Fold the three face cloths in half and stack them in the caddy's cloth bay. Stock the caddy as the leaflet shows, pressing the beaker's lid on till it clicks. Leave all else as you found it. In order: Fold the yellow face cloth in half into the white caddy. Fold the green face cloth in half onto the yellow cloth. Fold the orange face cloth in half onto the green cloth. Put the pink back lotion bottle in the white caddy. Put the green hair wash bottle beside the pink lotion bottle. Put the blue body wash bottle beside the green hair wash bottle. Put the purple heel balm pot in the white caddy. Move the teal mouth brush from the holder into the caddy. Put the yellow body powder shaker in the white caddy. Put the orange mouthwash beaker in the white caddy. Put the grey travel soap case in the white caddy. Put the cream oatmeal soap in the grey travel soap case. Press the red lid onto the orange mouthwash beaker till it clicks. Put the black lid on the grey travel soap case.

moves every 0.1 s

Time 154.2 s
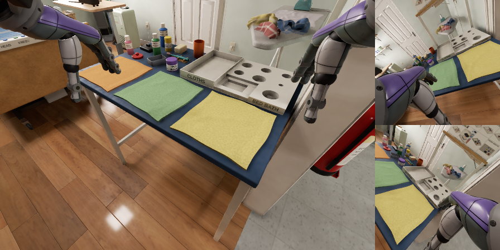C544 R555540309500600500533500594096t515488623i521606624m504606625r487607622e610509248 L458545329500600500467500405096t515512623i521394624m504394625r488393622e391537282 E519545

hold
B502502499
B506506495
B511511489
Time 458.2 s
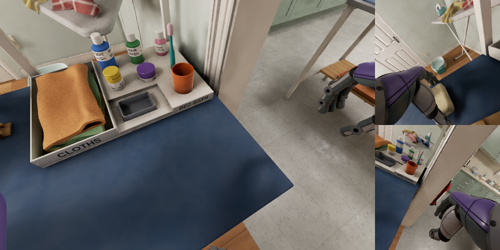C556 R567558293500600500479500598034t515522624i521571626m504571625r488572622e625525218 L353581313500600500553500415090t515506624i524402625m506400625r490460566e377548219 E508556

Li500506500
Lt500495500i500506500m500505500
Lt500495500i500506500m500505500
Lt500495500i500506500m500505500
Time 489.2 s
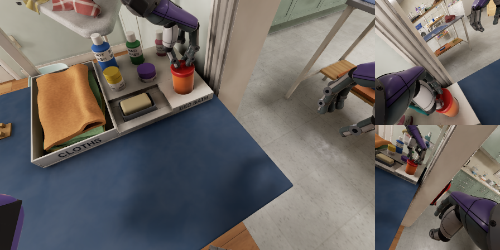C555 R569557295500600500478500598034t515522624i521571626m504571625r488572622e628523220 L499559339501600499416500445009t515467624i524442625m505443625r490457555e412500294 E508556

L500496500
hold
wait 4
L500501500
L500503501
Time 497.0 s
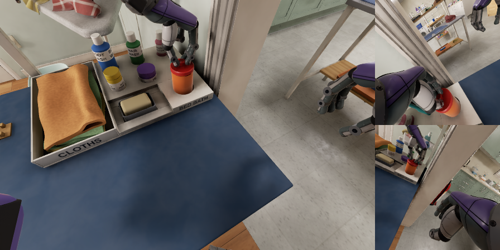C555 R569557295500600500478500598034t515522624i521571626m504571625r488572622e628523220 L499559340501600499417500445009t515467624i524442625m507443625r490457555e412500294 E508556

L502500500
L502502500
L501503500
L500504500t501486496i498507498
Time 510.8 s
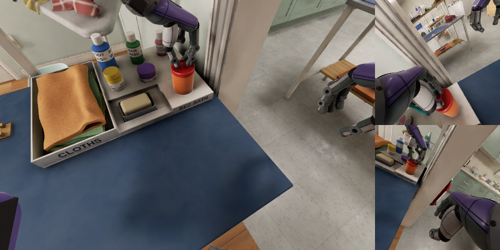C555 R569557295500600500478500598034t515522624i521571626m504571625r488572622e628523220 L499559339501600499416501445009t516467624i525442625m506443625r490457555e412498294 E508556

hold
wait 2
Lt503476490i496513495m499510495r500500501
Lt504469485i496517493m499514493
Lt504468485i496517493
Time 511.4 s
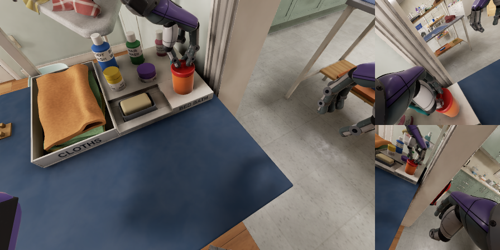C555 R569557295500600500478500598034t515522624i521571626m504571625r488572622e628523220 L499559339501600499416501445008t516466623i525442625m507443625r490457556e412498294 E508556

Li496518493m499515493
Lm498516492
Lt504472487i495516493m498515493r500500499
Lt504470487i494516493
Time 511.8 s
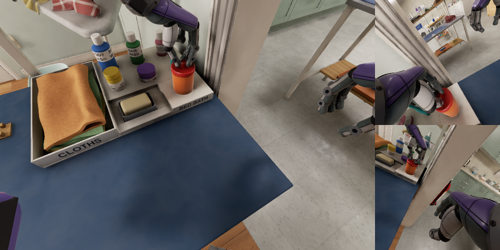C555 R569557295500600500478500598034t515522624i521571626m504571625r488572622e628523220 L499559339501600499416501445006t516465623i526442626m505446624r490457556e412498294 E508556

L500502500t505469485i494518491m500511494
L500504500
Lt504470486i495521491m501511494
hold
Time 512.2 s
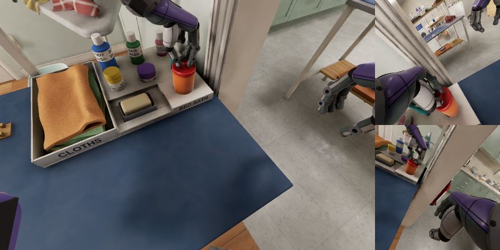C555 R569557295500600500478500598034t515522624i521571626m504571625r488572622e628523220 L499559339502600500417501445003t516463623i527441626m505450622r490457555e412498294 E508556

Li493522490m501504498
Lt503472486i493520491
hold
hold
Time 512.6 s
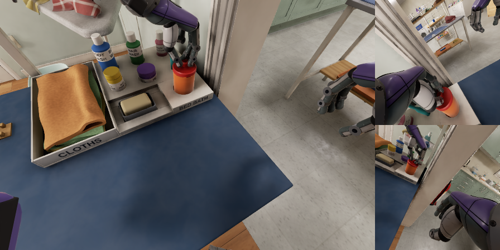C555 R569557295500600500478500598034t515522624i521571626m504571625r488572622e628523220 L499559339502600499416501445003t517462623i528439626m506449623r490457555e412498294 E508556

L500505500t502473487i492525489m500504498
L500506500
Li492523490
hold
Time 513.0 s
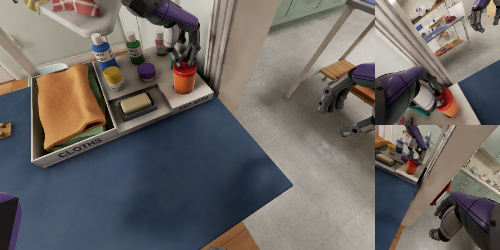C555 R569557295500600500478500598034t515522624i521571626m504571625r488572622e628523220 L500559339502600500416502445003t517462623i526439626m505450623r490457555e412498294 E508556

hold
L498504499
L498502499
L498500499t502474487m500503499
L498498500
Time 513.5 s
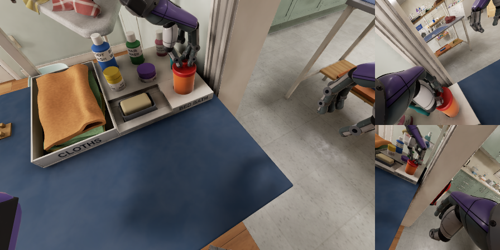C555 R569557295500600500478500598034t515522624i521571626m504571625r488572622e628523220 L499559339502600499416501445003t517462623i526439626m505450623r490457555e412498293 E508556

L498496500
L499495500500500501500t500480492i494521492m501499501
Lt500483493i494520492m501498501
Li495520492
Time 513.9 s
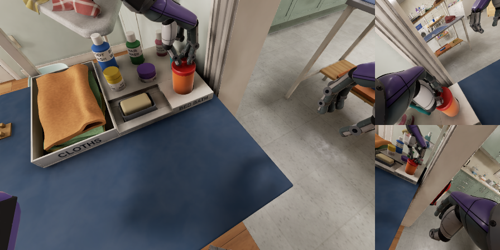C555 R569557295500600500478500598034t515522624i521571626m504571625r488572622e628523220 L499558339501600499416501445003t517462623i525437627m505450623r490457555e412498293 E508556

Lt499484493m501497501
hold
Li494524490
hold
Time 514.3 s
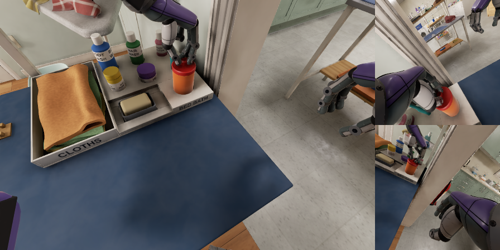C555 R569557295500600500478500598034t515522624i521571626m504571625r488572622e628523220 L499558339501600499416501445003t517462622i525437627m505449623r490457555e412498293 E508556

Li496521492m501497502
Lt497484493m501494503
L499500500
L497501501498500497500t497484494i495526489m501496502
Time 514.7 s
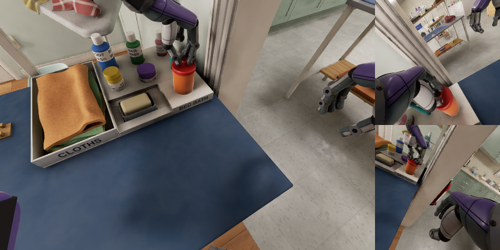C555 R569557295500600500478500598034t515522624i521571626m504571625r488572622e628523220 L499558339501600499416501445004t516461622i526437626m506448624r490457555e412498293 E508556

L496502502497500494500m501499501
hold
L499502500
L500502499499500500500
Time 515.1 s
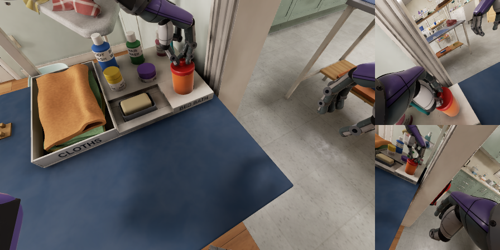C555 R569557295500600500478500598034t515522624i521571626m504571625r488572622e628523220 L498558339507600497416504445004t515462623i525438626m505449624r490457555e410500293 E508556

L500503500
L500503500
L500503500
L500503499
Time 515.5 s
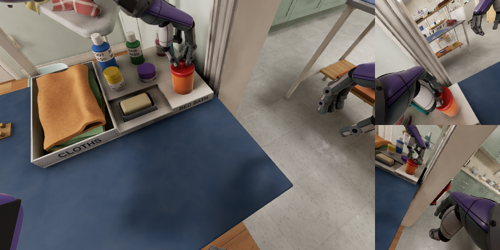C555 R569557295500600500478500598034t515522624i521571626m504571625r488572622e628523220 L498559339507600496417504445004t515462623i525438626m505449624r490457555e410501293 E508556

L499504500t499480491i495527488
L500500500t500475488i494529486m501500500
Li495527487
L500500500t500476489i495527488
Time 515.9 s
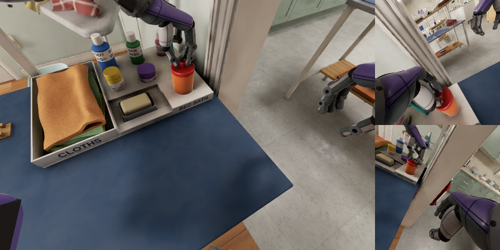C555 R569557295500600500478500598034t515522624i521571626m504571625r488572622e628523220 L498559339507600496417503445003t515462623i526438626m506449624r490457555e410500293 E508556

Li493529486
Li494527488
hold
Lt500483493i494525489m501498502
Lt500491497i497514495m500499501
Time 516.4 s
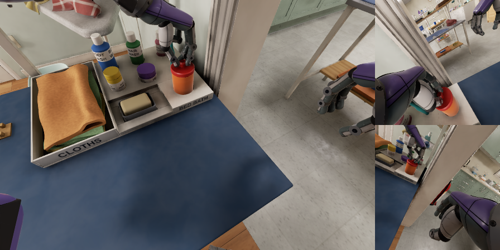C555 R569557295500600500478500598034t515522624i521571626m504571625r488572622e628523220 L498559339507600496417503445004t515462623i526438626m506449624r490457555e410500293 E508556

Lt500499500i500501500m500499500
Lt500501500i499499500
Lt500501500i499498500m500498500
Lt500502499i499499499m500497500
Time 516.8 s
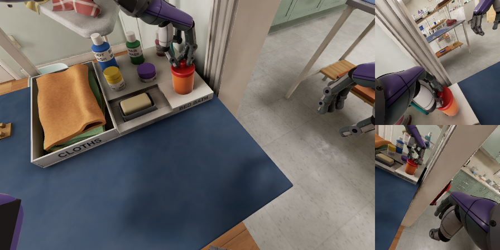C555 R569557295500600500478500598034t515522624i521571626m504571625r488572622e628523220 L498559339507600496417503445007t515464623i526435627m505448623r490457555e410500293 E508556

Lt500502499i500499499m500496500
Lt500508500i499495499m500485501r500501503
Lt500513502i499490499m501481501r500501505
Li498493500r500501506
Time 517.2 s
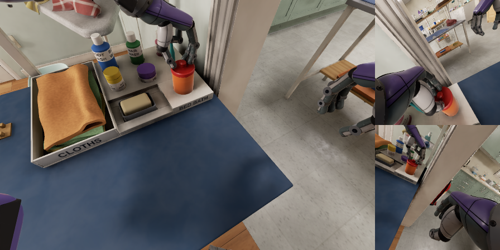C555 R569557295500600500478500598034t515522624i521571626m504571625r488572622e628523220 L498559339507600496417503445029t515474624i525428625m506432624r490458559e410500293 E508556

Lt500507501i499498500m501493501r500501505
Lr500501505
Lt500503500r500501504
L499497500t500501500r500501503
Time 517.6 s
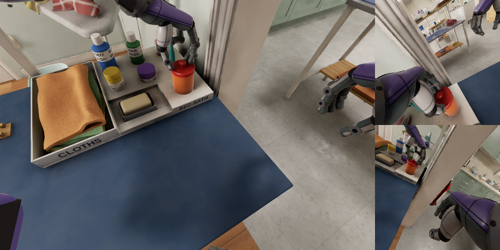C555 R569557295500600500478500598034t515522624i521571626m504571625r488572622e628523220 L498559339507600496417503445036t515478624i524428626m507428625r490459565e410500293 E508556

L499491499
L498486498
L497485497
L494485496501500501500
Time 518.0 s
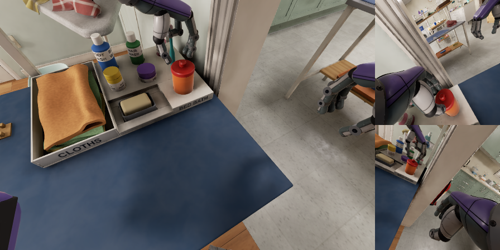C555 R569557295500600500478500598034t515522624i521571626m504571625r488572622e628523220 L497554339506600496417503445036t515478624i524428626m507428625r490460566e409499291 E508556

L491487494502499502500
L492490494502499503500
L495494497
hold
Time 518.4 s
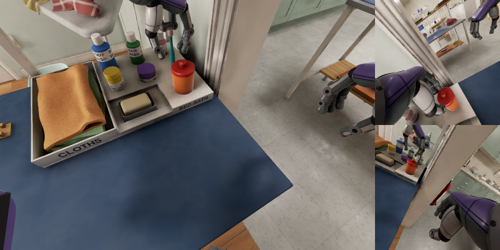C555 R569557295500600500478500598034t515522624i521571626m504571625r488572622e628523220 L494550337503600498417502444036t515478624i524428626m507428625r490460566e407496289 E508556

hold
hold
L491497495501499502500
L480494490502498503500
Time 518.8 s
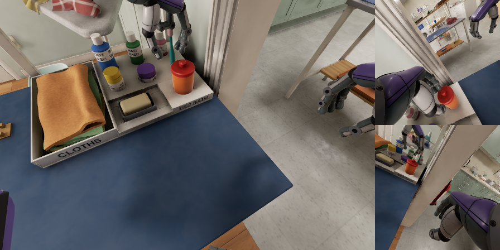C555 R569557295500600500478500598034t515522624i521571626m504571625r488572622e628523220 L491549336502600499418501443036t515478624i524428626m507428625r490460566e406496288 E508556

L469494487501496503500
L461498486500493501500
L455501485500492500500
L452503483500492500500
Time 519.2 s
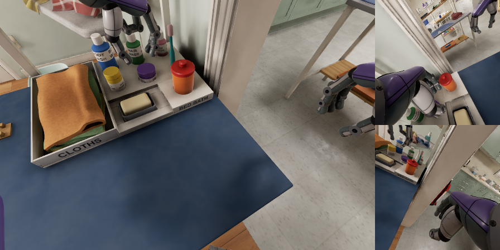C555 R569557295500600500478500598034t515522624i521571626m504571625r488572622e628523220 L475549330501600501423501436036t515478624i524428626m507428625r490460566e394499277 E508556

L449503483500492501500
L449503483499492501500
L449503483499491501500
L451503484499491501500
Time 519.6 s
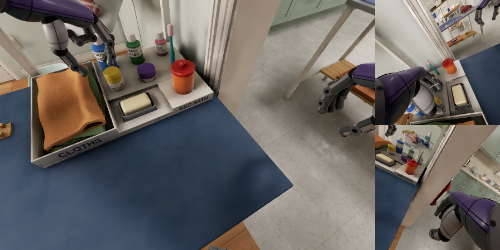C555 R569557295500600500478500598034t515522624i521571626m504571625r488572622e628523220 L454550322501600501432501427036t515478624i524428626m507428625r490460566e382512260 E508556

L450504484500490501500
L449505484500489500500
L449506485499489500500e494540464
L449506485499488501500
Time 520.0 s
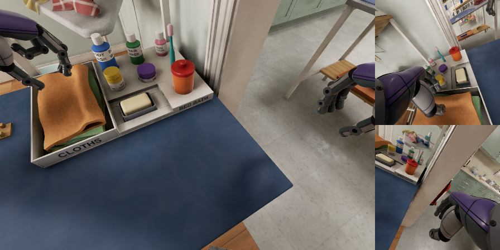C555 R569557295500600500478500598034t515522624i521571626m504571625r488572622e628523220 L433552316501600500444501417036t515478624i524428626m507428625r490460566e377530243 E508556

L449506485499488502500
L449505485500488501500
L449505486500488501500
L448505485499487501500
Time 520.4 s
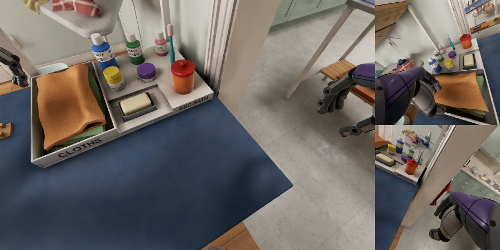C555 R569557295500600500478500598034t515522624i521571626m504571625r488572622e628523220 L412554310501600501459501409036t515478624i524428626m507428625r490460566e378544230 E508556

L448505485499488501500e506516476
L448506485499488501500e507515479
L448506485499488501500e507514482
L450505485500488501500e506510484
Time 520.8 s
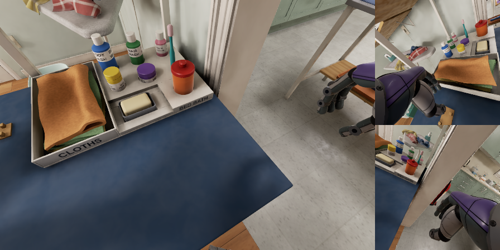C555 R569557295500600500478500598034t515522624i521571626m504571625r488572622e628523220 L391557303501600500476500403036t515478624i524428626m507428625r490460566e381551222 E508556

L451505485500488501500
L453505484500488501500
L456505484500488500500
L459506484499489500500
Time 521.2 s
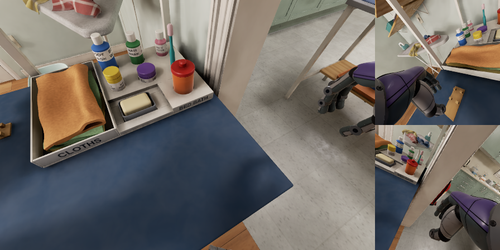C555 R569557295500600500478500598034t515522624i521571626m504571625r488572622e628523220 L372559296501600501493501400036t515478624i524428626m507428625r490460566e383554216 E508556

L461506483499489501500
L462505483500489501500
L464505483500489501500
L463506482500489501500
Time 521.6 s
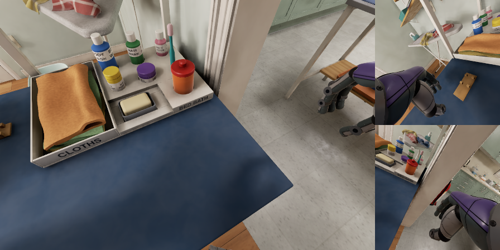C555 R569557295500600500478500598034t515522624i521571626m504571625r488572622e628523220 L356561289500600500508500400036t515478624i524428626m507428625r490460566e385555213 E508556

L463506482500489500500
L463505483500489500500
L463505483500489501500
L464506483500489501500
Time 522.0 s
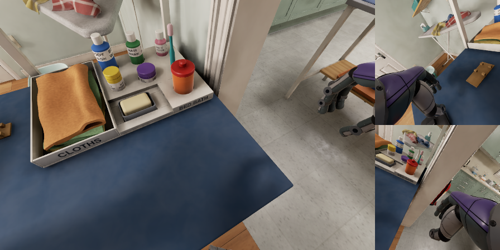C555 R569557295500600500478500598034t515522624i521571626m504571625r488572622e628523220 L341564282500600501524500403036t515478624i524428626m507428625r490460566e385555212 E508556

L466507483499489501500
L469508485499490501500
L476509489500493501500
L481511491500495500500
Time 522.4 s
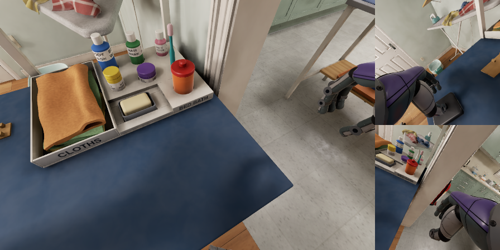C555 R569557295500600500478500598034t515522624i521571626m504571625r488572622e628523220 L329567276500600500536500407036t515478624i524428626m507428625r490460566e385554211 E508556

L487513493500496500500
L490513495500497501500
L495508497500498501500
hold
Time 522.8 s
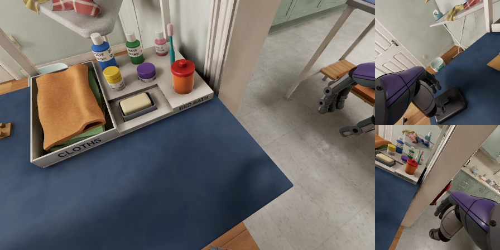C555 R569557295500600500478500598034t515522624i521571626m504571625r488572622e628523220 L326571274500600500539500408036t515478624i524428626m507428625r490460566e385555211 E508556

hold
L500501500
L500503500
L500505500
L500506500
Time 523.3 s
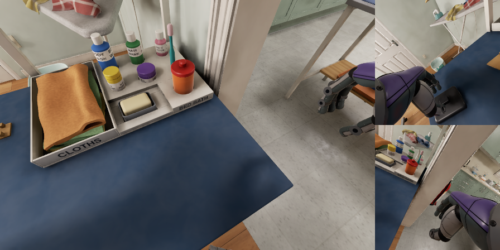C555 R569557295500600500478500598034t515522624i521571626m504571625r488572622e628523220 L326572274500600500539500408036t515478624i524428626m507428625r490460566e386556211 E508556

L500506500
L500506500
L500506500
L500506500
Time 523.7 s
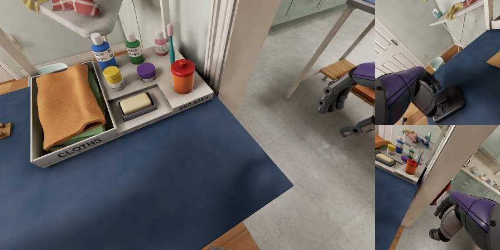C555 R569557295500600500478500598034t515522624i521571626m504571625r488572622e628523220 L326575274500600500539500408036t515478624i524428626m507428625r490460566e386557210 E508556

L500506500
L500506500
L500506500
L500506500
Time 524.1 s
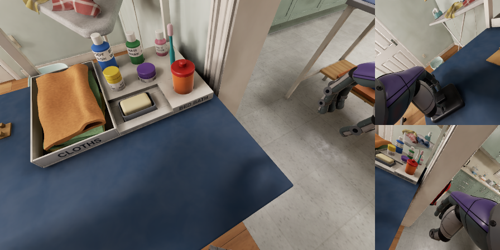C555 R569557295500600500478500598034t515522624i521571626m504571625r488572622e628523220 L326577274500600500539500408036t515478624i524428626m507428625r490460566e387558210 E508556

L500506500
L500505500
hold
hold
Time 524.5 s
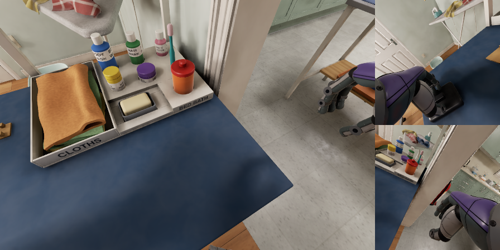C555 R569557295500600500478500598034t515522624i521571626m504571625r488572622e628523220 L326579274500600500539500408036t515478624i524428626m507428625r490460566e387559210 E508556

hold
Lt500495500i500506500m500505500
hold
Li499506500m500505500
Lt500496500i499506500m500505500
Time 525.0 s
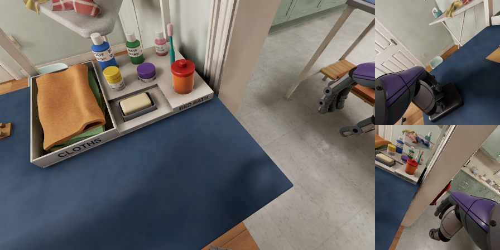C555 R569557295500600500478500598034t515522624i521571626m504571625r488572622e628523220 L326579274500600500539500408025t515474624i524434626m507433625r490460566e387559210 E508556

Li500506500m500505500
Lt500496500i500506500m500505500
Lt500496500i500506500m500505500
Lt500496500i500506500m500505500
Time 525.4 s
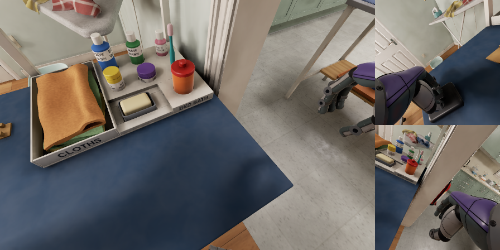C555 R569557295500600500478500598034t515522624i521571626m504571625r488572622e628523220 L326579274500600500539500408014t515469624i524441626m507440625r490460566e387559210 E508556

Lt500496500i500507499m500505500
Lt500501500i500502499m500505500
Lt500497499i499503499m500501499
Lt501489497i499505498m499503498r500500498
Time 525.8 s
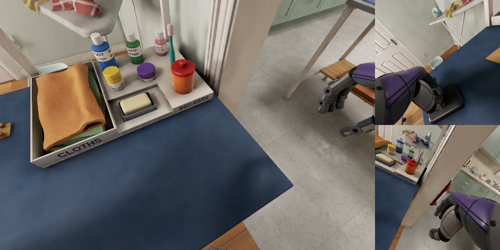C555 R569557295500600500478500598034t515522624i521571626m504571625r488572622e628523220 L326579274500600500539500408011t515470624i524444626m507443625r490460566e387559210 E508556

Lt501482495i498508498m499505497r500500497
Lt502481494i498509497m499507497
Li498510496r500500497
Lm500508496r500500497
hold
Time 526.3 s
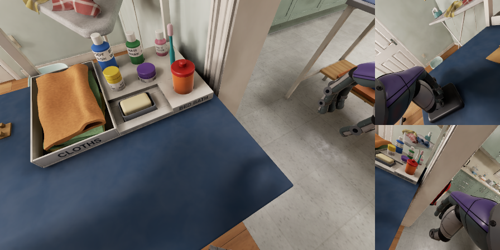C555 R569557295500600500478500598034t515522624i521571626m504571625r488572622e628523220 L326579274500600500539500408009t515467624i524444626m506443625r490460561e387559210 E508556

Lr500500497
hold
hold
L500492500r500499498
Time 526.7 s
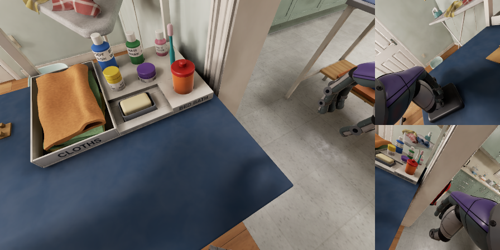C555 R569557295500600500478500598034t515522624i521571626m504571625r488572622e628523220 L326579274500600500539500408009t515468624i524444625m507443625r490460559e387559210 E508556

L501483501
L503478502500501500500
L505479503r500499499
L508479505
